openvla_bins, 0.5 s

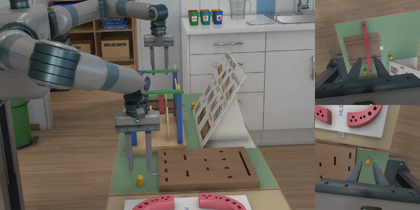R -52 182 1439, 4 95 31, -100 5 0, 41. L 11 -147 2126, 4 95 31, 100 -4 0, 45. Base. Camera 660, -4 -95 -31

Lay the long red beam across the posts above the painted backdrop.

128 128 128 128 128 128 82 128 140 134 128 129 128 90 128 128 128
